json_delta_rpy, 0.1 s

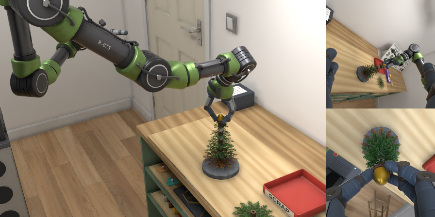R 641 -108 227, 0 0 -100, 73 -68 0, 15, tips 0 -17 144, 12 14 146, -12 15 146. L 448 288 428, 81 -54 -22, -19 -61 77, 126, tips 0 75 145, 12 -74 147, -12 -74 147. Base. Camera -57 -1266 1005, 34 81 -48, 91 -41 -6

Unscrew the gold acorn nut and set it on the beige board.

{"right": {"grip": 0.00, "thumb": {"thumb_x": 0.0, "thumb_y": -9.0, "thumb_z": 4.0}, "index": {"index_x": 0.0, "index_y": 6.0, "index_z": 3.0}, "middle": {"middle_x": 0.0, "middle_y": 7.0, "middle_z": 3.0}}}
